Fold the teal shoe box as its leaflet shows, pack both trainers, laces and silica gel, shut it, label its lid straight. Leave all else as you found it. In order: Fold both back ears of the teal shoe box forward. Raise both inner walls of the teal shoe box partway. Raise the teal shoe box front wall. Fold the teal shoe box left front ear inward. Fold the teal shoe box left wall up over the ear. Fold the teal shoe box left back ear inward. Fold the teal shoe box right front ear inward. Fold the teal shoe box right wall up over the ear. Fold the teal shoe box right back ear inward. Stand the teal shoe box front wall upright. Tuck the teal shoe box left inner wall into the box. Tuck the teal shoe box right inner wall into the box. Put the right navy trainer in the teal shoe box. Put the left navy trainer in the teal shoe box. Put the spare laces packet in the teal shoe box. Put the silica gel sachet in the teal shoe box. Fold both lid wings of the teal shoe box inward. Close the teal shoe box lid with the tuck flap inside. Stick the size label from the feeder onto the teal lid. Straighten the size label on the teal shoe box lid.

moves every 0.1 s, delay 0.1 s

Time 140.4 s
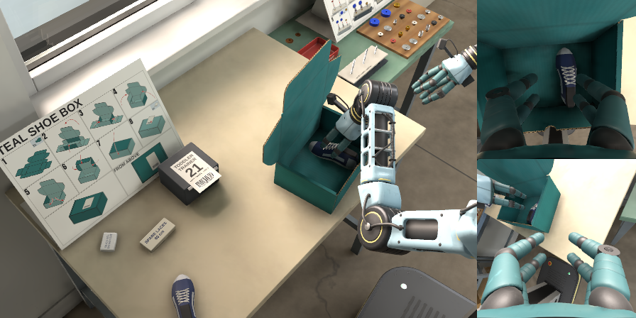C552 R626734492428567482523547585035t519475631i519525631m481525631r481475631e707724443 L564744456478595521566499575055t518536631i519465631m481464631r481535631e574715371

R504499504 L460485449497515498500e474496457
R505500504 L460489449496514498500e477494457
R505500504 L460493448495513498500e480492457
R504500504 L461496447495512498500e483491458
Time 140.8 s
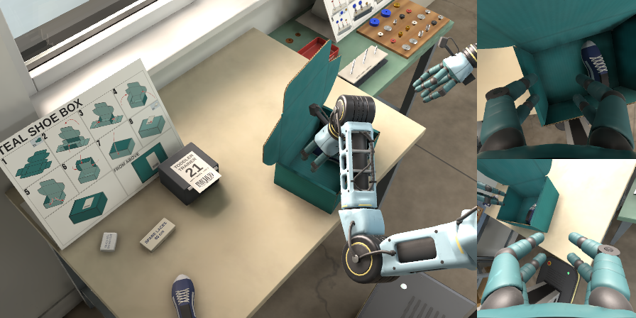C552 R628734494428567482523547585035t519475631i519525631m481525631r481475631e707723443 L550738438484596522579499561055t518536631i519465631m481464631r481535631e565715356

R504499504 L461499447495511498500e485489458
R504499503 L461502447494510497500
R504499504 L462504447493509497500
R504500504 L462505447493509497500
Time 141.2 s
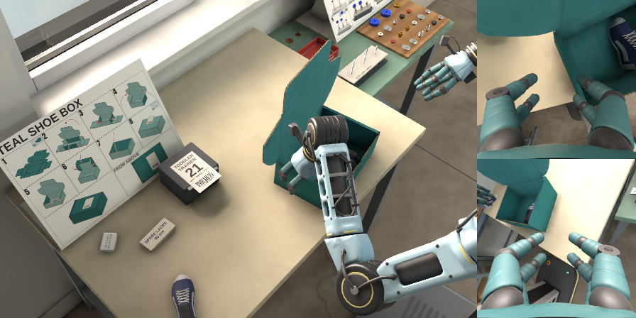C552 R629734495428567482523547585035t519475631i519525631m481525631r481475631e707723444 L538738422489598519586500551055t518536631i519465631m481464631r481535631e560711340

R504500504 L463505447493509497500
R505499504 L463506447493508498500
R505499504 L463505448494507498500
R505499504 L463505448494507498500
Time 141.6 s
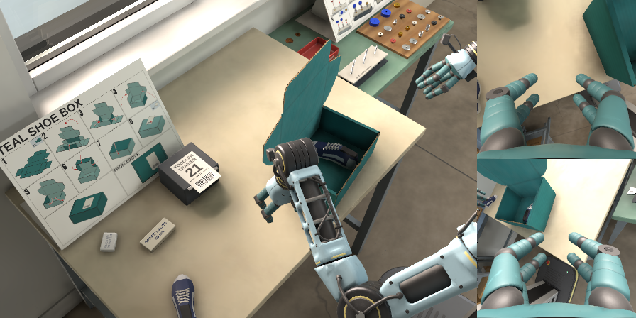C552 R630734497428567482523547585035t519475631i519525631m481525631r481475631e708723445 L523740401495599511592500539055t518536631i519465631m481464631r481535631e557706328

R504500504 L463504448495507498500
R504500505 L463503448495507498500
R504500505 L463503447495506499500
R505499505 L464503447496505499500
